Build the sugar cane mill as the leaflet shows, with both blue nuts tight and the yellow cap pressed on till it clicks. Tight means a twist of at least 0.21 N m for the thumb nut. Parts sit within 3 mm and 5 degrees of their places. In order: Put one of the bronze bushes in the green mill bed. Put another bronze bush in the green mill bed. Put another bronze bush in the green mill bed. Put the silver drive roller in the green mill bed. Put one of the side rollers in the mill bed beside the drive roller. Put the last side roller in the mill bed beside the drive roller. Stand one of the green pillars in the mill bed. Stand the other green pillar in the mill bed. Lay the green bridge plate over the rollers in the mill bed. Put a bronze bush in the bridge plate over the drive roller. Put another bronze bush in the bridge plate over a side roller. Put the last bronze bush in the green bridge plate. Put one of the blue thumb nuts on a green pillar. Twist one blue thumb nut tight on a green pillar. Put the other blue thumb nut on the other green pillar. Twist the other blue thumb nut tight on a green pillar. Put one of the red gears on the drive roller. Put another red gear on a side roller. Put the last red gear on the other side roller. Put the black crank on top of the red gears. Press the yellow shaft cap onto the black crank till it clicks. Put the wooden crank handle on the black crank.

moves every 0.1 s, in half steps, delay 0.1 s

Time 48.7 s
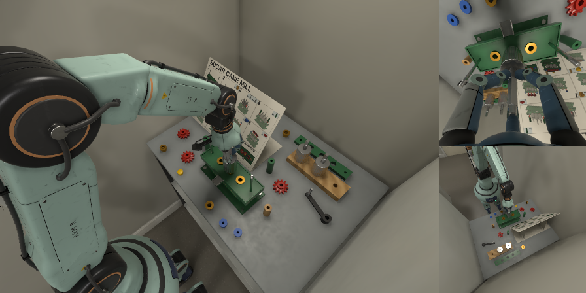C555 R500654353509599505507494600007t500487646i511506646m491505646e450540296

R498508500
R498508500
R500506500
R500506500
R500504498
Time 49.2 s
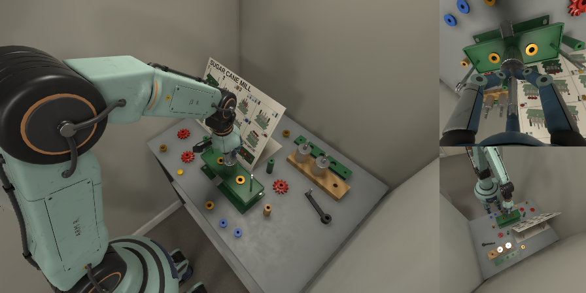C555 R500657353509599505507494600007t500487646i511506646m491505646e451541297

hold
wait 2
R500500500t500518489i479485484m520488485
Rt500506497i492494496m507496496
R498500500t500499500i501500500m499500500
Rt500497500i503501500m498502500
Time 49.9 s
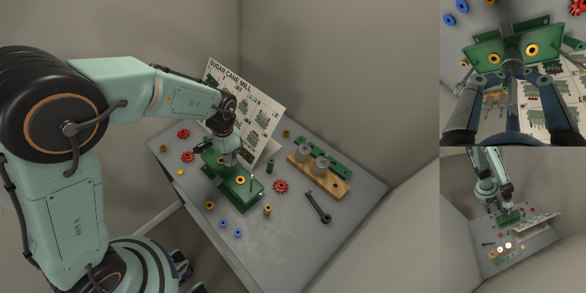C555 R500658353509599505507494600009t500486646i511507647m491505646e452541298

Rt500495500i504502500m496502500
Rt500494500i505503500m493504500
Rt500497500
Rt500499500
R500496500
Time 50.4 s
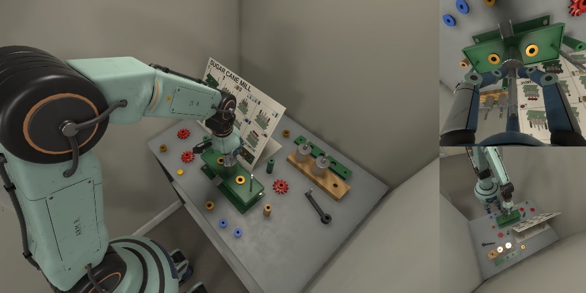C555 R500658353509599505507494600023t500480646i517510647m484509646e452541298

R500476500
R500454500
R500442500
R502442500
R502442500
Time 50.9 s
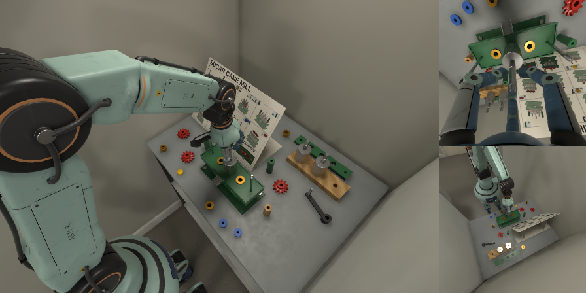C555 R500648353509599505507494600024t500480646i517510647m482510646e449539294

R504444502t500498500i501501500m499501500
R514458506
R534470510t500499500
R564488517498502502500
R592502523
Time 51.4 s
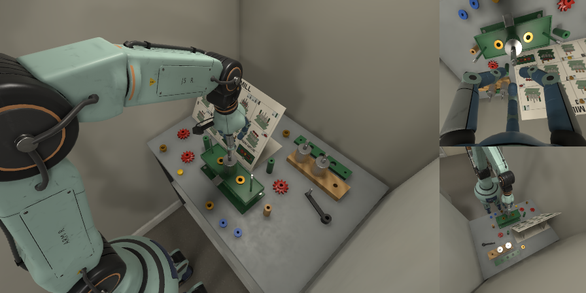C555 R505636355509599505507494600027t500478646i518511647m482511646e447538291

R604516527498502502500
R604522529500502502500
R602530529500502502500
R600538529500502502500
R598542529500502500500
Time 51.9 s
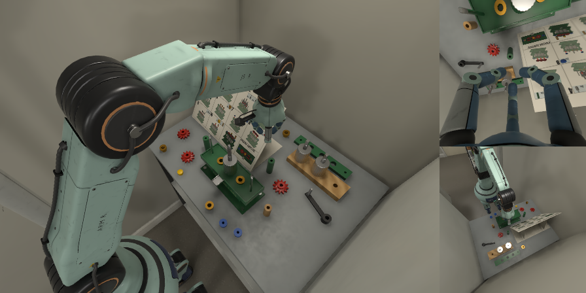C555 R533641362505600503509496599027t500479646i518511647m481511646e466550304

R598544529500502500500
R598546529500502500500
R596548529500502500500
R590548527500502500500
R584550523500502500500
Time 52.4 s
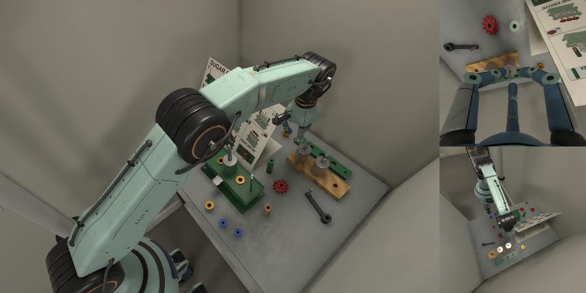C555 R557652369503600502511497599027t500479646i518511647m481511646e487574315

R556548515500502500500
R528544508
R512526504
hold
hold
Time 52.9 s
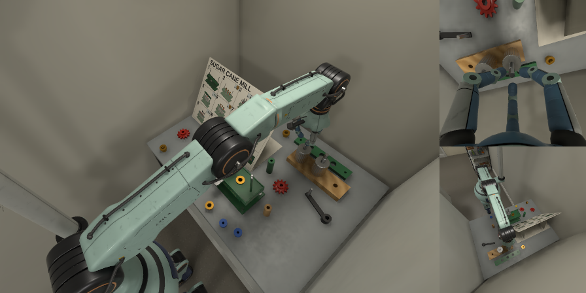C555 R570663372503600502512498599027t500479646i518511647m481511646e498598320

hold
R504516502
R508532502
R508540500
R506536500
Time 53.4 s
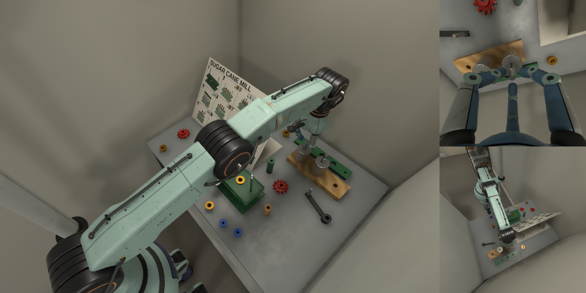C555 R571667373503600502512498599027t500479646i518511647m481511646e498601321

R502534500
R500530502
R498518500
hold
hold
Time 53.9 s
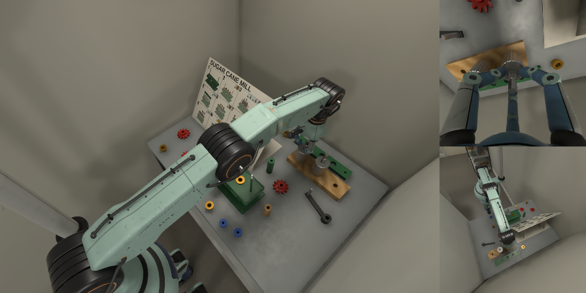C555 R571675373503600502512498599027t500479646i518511647m481511646e499604321

Rt500505500i495497500m504498500
hold
Rt500505500m504498500
Rt500505500i495497499m504498500
Rt500504500i495497499m504498500
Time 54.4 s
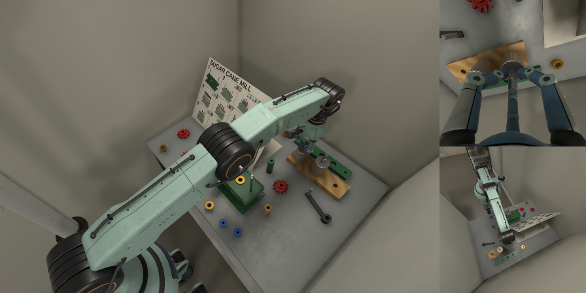C555 R571674372503600502512498599017t500484646i514508647m485509646e499603321

Rt500505500i496497500m504498500
Rt500499500i501500500m504497500
Rt500505498i494496497m506496497
Rt500514492i482490488m517490489
Rt500518490i478487485m521488485
R500500500
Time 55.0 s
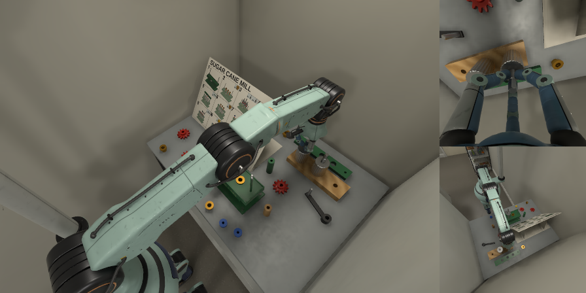C555 R571674373503600502512498599008t500488646i510506646m489506646e499603321

Ri480488486
Rm519489486
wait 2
R500486500
R500472500
R502464500t500517490i479487485m521488485
R498458500t500519488i476486482m523486482
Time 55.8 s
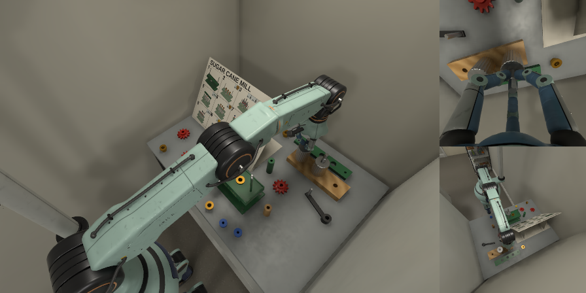C555 R571671373503600502512498599008t500488646i510506646m489506646e499603321

R490454498t500521487i474485479m526485480
R480446494500498500500t500522486i473484478m527484479
R456436486500496500500
R434428483500494500500
R420424481500492500500
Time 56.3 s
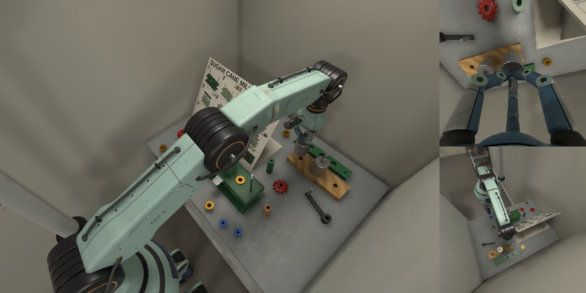C555 R565658371503600502510497599007t500488646i510506646m490507646e495589319

R414430481498492502500
R412434487498492502500
R410440495500492502500
R406442501500492502500
R404446503498492502500
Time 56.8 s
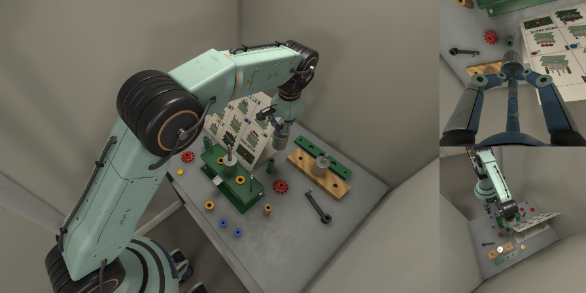C555 R541641368503600503503497600007t500488646i510506646m490507646e477561312

R402454505498492502500
R398462503498492502500
R396474497500492502500
R394486493500492502500
R394502489498492502500
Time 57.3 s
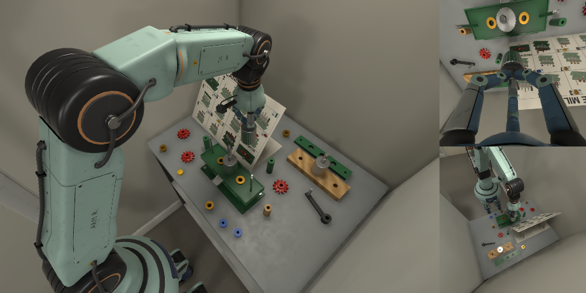C555 R513632368503600502496498600007t500488646i510506646m490507646e459547304

R400518485498492502500
R418544487500492502500
R438564489500492502500
R466566494
R486554498500498502500m526483478
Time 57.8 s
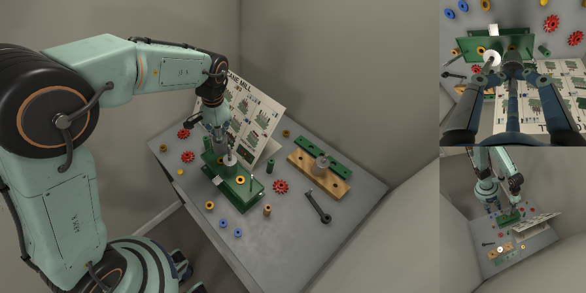C555 R491644364502600502488499599007t500488646i510506646m490507646e449541299

R498530498
R500506498
hold
hold
hold
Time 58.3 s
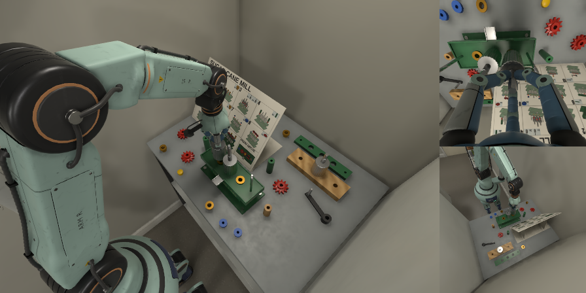C555 R491650364501600502488498599007t500488646i510506646m490506646e450542301

hold
R500498498
R502502498
R504506496500502500500
R504508496498504500500
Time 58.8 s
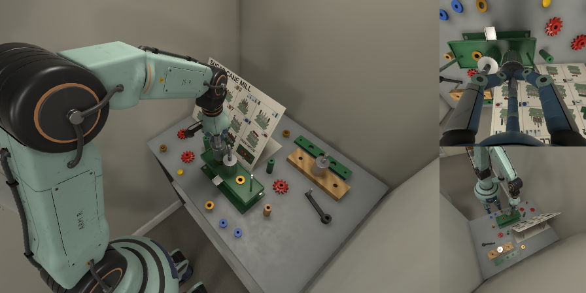C555 R491651364501600502488498599007t500488646i510506646m490506646e450542301

R504506496
R502506498
R500506498
R500508500
R500508500
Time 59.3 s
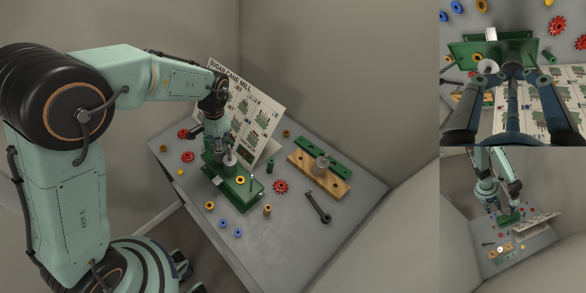C555 R492654364501600501490499599007t500488646i510506646m490506646e451543303

R500508500
R500506498
R500506498
R500506500
R500508500
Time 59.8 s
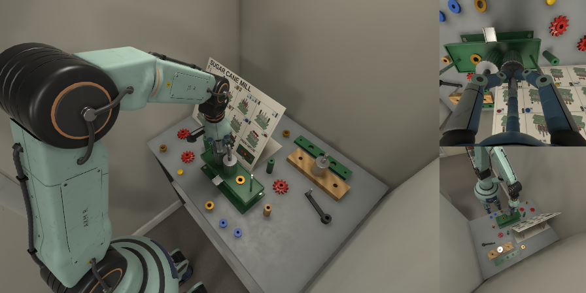C555 R492657364501600501490499599007t500488646i510506646m490506646e452544304

R498504500
R498500500
R500498500
hold
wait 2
R500502500t500512494i485492491m514490491
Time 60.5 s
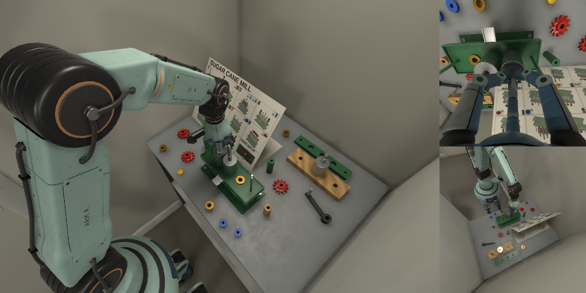C555 R492658364501600501490499599008t500488646i510506646m490506646e452544305

Rt500501500i499500500m501500500
Rt500498500i502501500m498501500
Rt500496500i503502500m497502500
R500502500t500494500i505503500m495502500
Rt500494500i506503500m495502500
Rt500497500i504502500
hold
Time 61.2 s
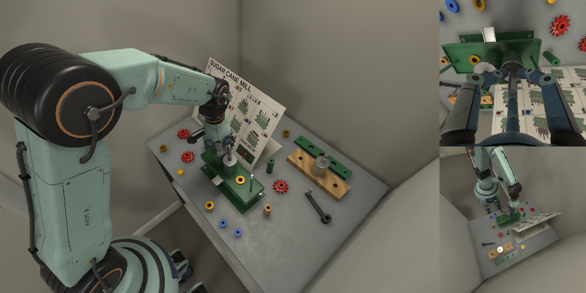C555 R492658364501600501490499599020t500481646i515509646m484509646e453544305

R500486500
R500462500
R502438498t500498500i501501500m499501500
R506422498
R522418498
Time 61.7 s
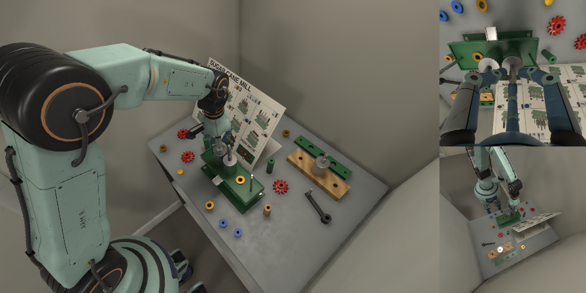C555 R492651363501600501490499599024t500480646i517510646m482510646e450542301

R546424498500500500500
R572448495500498498500
R594484493
R606510491
R610524491502498498500
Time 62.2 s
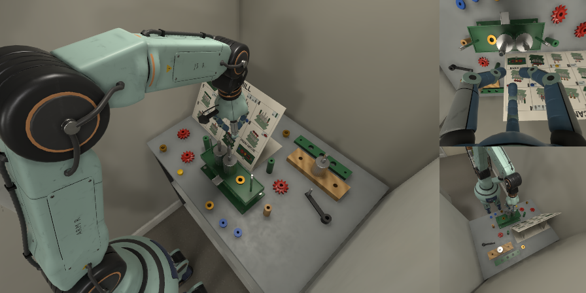C555 R506635362502600502489499599026t500478646i518511646m482511646e453542299

R608528491
R608530491
R608532491500500496500
R610534491500498496500
R608534491502498496500
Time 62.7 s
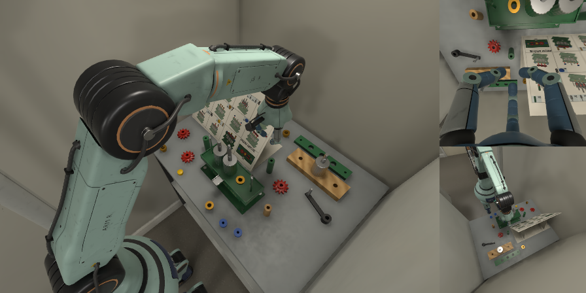C555 R536642360502600502488498599026t500478646i518511646m482511646e471554306

R608536493
R606538493502498496500
R606542493
R602544495500498496500
R600548495
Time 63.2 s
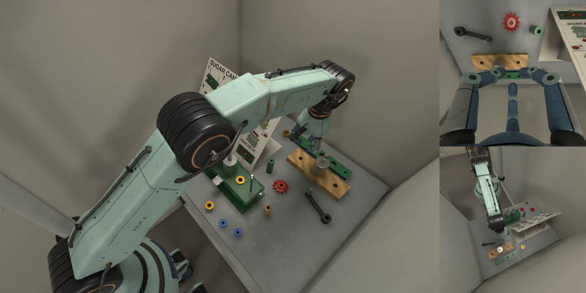C555 R565651357504600503486497599026t500478646i518511646m482511646e491574310

R578548497502500496500
R546548498
R520532500
R506516500
hold
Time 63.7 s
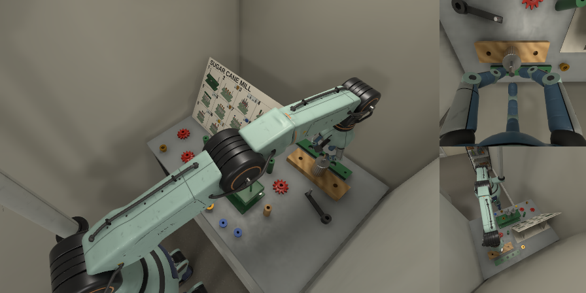C555 R582663356505600504485497599026t500478646i518511646m482511646e503598312

hold
hold
R506516504500498498500
R510532506
R508540506
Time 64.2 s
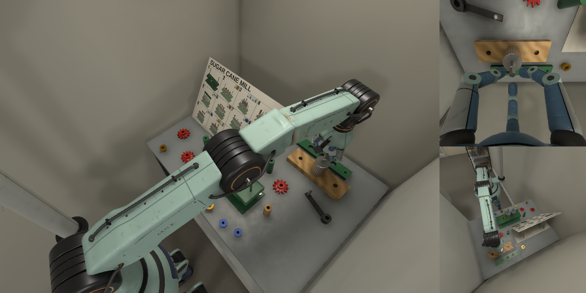C555 R583664357506600504485497599026t500478646i518511646m482511646e503599312

R504536504
R500534500
R500530500
R500518500
hold
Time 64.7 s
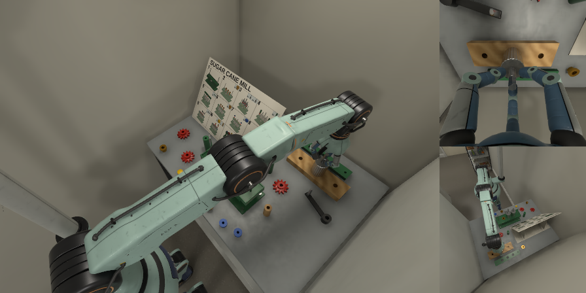C555 R584674357506600504484497599026t500478646i518511646m482511646e504604313

R500500500
Rt500504500i497498500m503498500
hold
Rt500504500i497498500m503498500
Rt500504500i496498500m504498500
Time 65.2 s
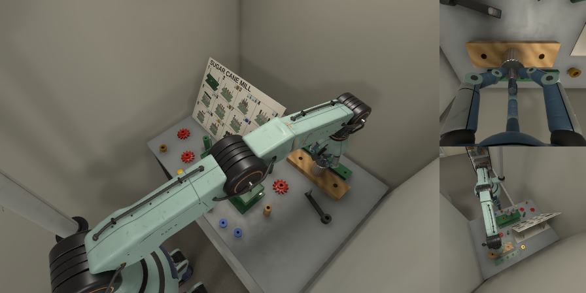C555 R584675357506600504484497599022t500481646i516509646m484510646e504604313

Rt500504500
Rt500504500i496498500m504498500
Rt500499500i496498500m504498500
Rt500499500i498499500m504498500
Ri501500500m504497500
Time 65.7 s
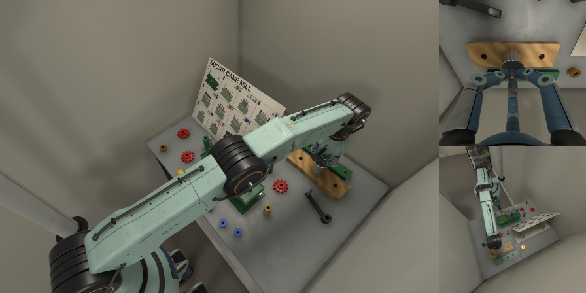C555 R584675357506600504484497599012t500485647i512507647m488507646e504604313

Rt500505498i495497497m504497497
Rt500511495i486492492m512493492
Rt500517491i479488486m519489486
Rt500517491i479488486m520488486
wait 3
Ri480487486
hold
Rt500517491i479486485m520487485
hold
hold
R500484498t500517490
R500472498
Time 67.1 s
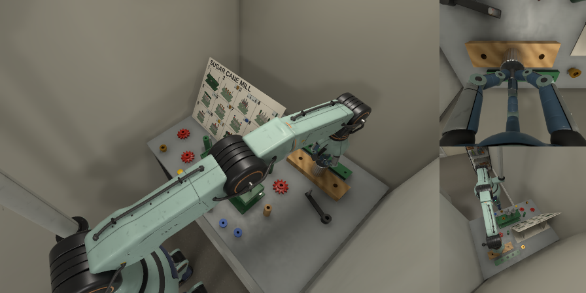C555 R584675357506600504484497599008t500487646i510507646m491505646e504605313

R500464500t500519489i478486483m522487483
R498460500t500521488i475484481m524486481
R490456498498498500500t500523486i473483478m526484478
R480454496498496500500m526484479
R454454490500494500500
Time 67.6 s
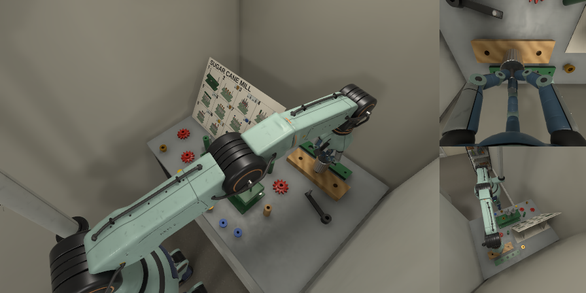C555 R583667357506600503484498599007t500487646i509506646m491505645e504601313

R426450483500492500500
R408452477498490500500
R402460479498490502500
R402466479498490502500
R402468481498490502500
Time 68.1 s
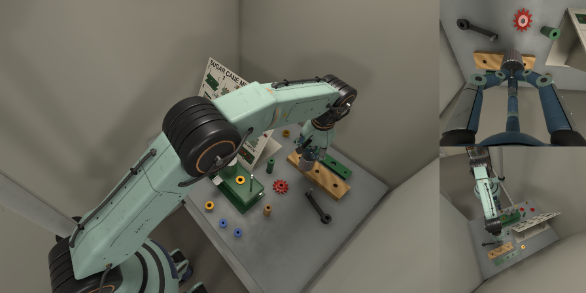C555 R564656353506600503476498597007t500487646i509506646m492505645e489570308

R400468481498490504500
R400470481498490504500
R402472481498490502500
R400474481498490502500
R400476481498490504500
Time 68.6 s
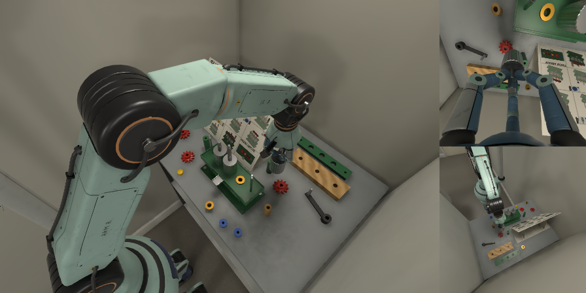C555 R537649348505600503467499594007t500487646i509506646m492505645e469550300

R402480481498490504500
R410490483498492502500
R422500487500492502500
R454514490i474483478m525484480
R480524496
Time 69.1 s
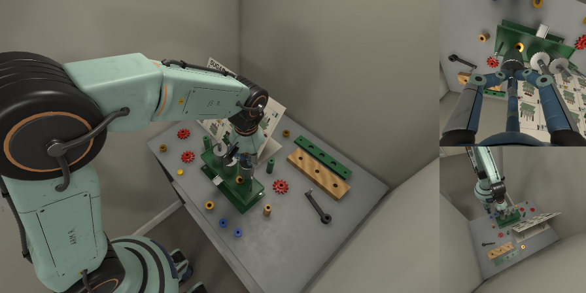C555 R512646343504600503459499591007t500487646i509506646m492505645e453540292

R496518500498500502500
hold
hold
hold
hold
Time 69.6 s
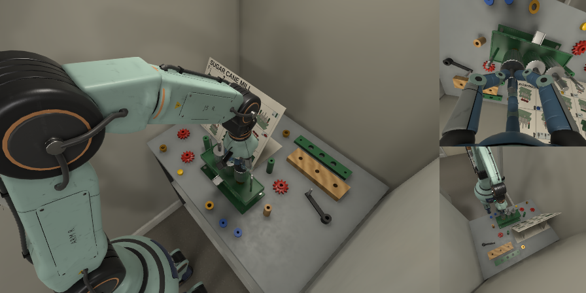C555 R509650342503600502459499591007t500487646i509506646m492505645e453540293

R500500502
R498506502498502502500
R496508504
R496506504498502500500
R496506502
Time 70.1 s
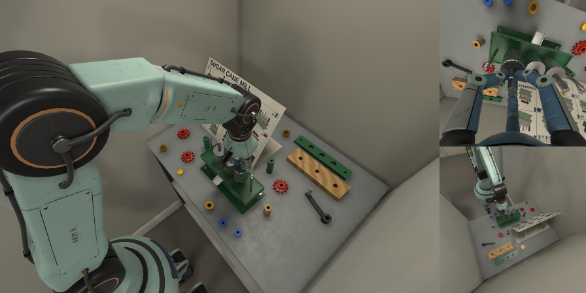C555 R509652343502600501460500591007t500487646i509506646m492505645e454541294

R498506500500502500500
R500508500
R500508500
R500506500
R498506500t499523485i474482478m524484480
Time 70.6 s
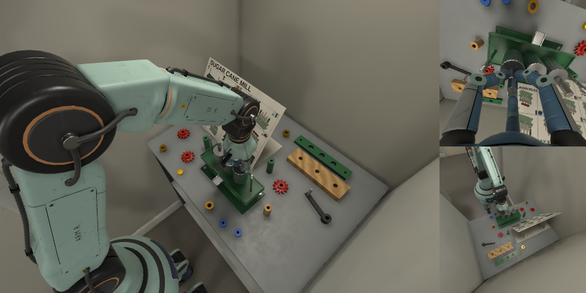C555 R509654343502600501461500592007t500486646i509506646m492505645e455542295

R498508500
R500508500
R500506500
R500506498
hold
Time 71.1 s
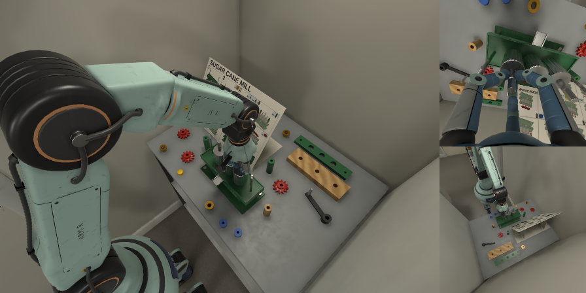C555 R508658343502600501461500592007t500487646i510506646m492505645e456542296

R500498500
hold
R500496500
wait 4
R498500500t499515492i483488488m515490490
Rt500503499i497498499m503498499
Rt500498500i501501500m499501500
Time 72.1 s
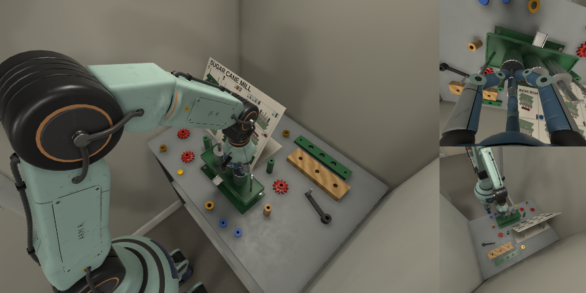C555 R508658343503600501461500592008t500486646i510506646m491505646e457542296

Rt500497500i503502500m497502500
Rt500496499i504502499m497502499
hold
Rt500499500i503502500m496502500
Rt500500501i503501501m496502501
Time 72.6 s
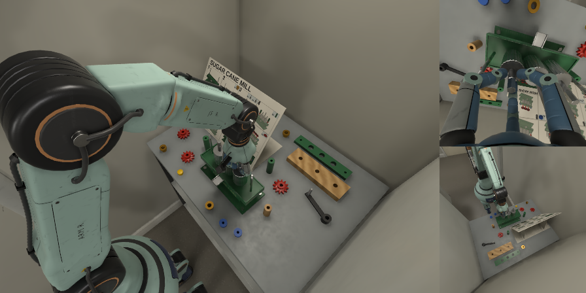C555 R508658343502600501461500592017t500481645i514509645m488508645e457542296

R500492500t500499501m496502501
R500470500
R500450500
R500442500
R498436504500502500500t500492500i508504500m493504500
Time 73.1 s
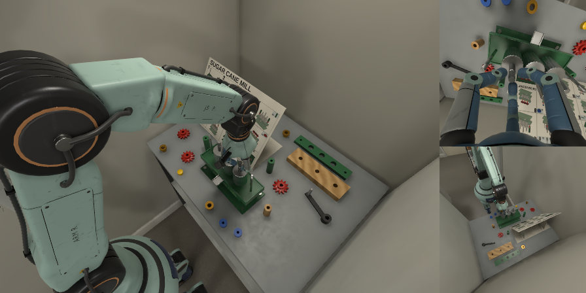C555 R508651343503600501461500592023t500480646i516509646m483510646e454541294

R492424514500506500500
R482424530500508502500
R469446550500510502500
R455474570500512502500
R445498583500512502500
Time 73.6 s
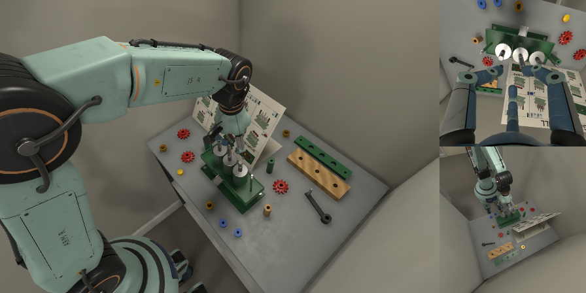C555 R504634349503600501466500594038t500473647i524513646m477514646e448538291

R441514587500512502500
R439522587500514502500
R439528585500514502500
R441530585502514502500
R443534583502512502500
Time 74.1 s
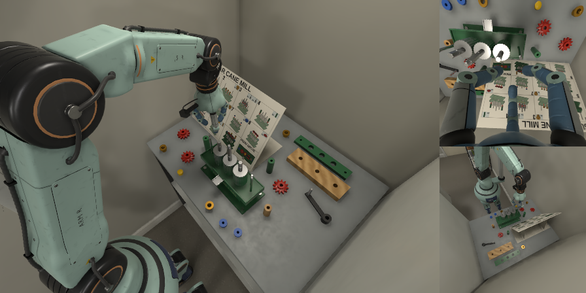C555 R487638374502600499479501598039t500472646i524513646m477514646e448542303

R447540577502512502500
R455554566502512502500
R467576548502512502500
R478594530502514502500
R488604518502514502500
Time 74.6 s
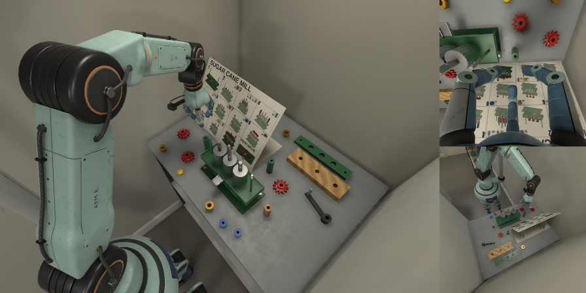C555 R475654392501600500491501600039t500472646i524513646m477514646e448551318

R494600508500512500500
R498582504500508500500
R500558500502506500500
R500528498
R500506498
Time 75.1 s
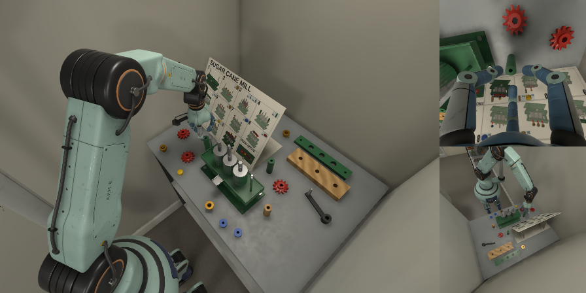C555 R474675394500600500500500600039t500472646i524513646m477514646e451560329

hold
hold
hold
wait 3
R510522502
R516542502
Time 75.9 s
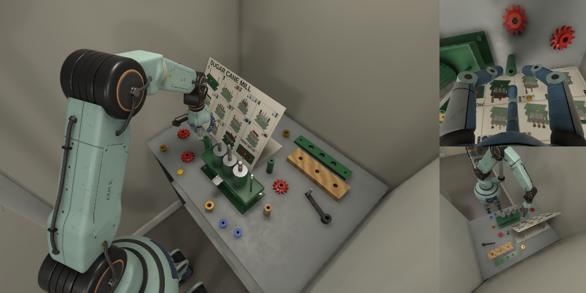C555 R474676394500600500500500600039t500472646i524513646m477514646e451560329

R512548502
R504544500500498500500
R500526498
hold
R500500500
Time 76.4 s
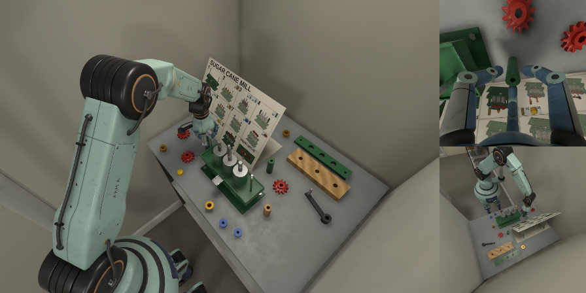C555 R476686394500600500499500600039t500472646i524513646m477514646e454566333

Rt500506500i495498500m504497500
Rt500512500i490495500m509494500
Rt500512500i490495500m510494500
Rt500502499i497498499m503499499
Rt500505496i492494495m507496496
Rt500511493i485490490m513493491
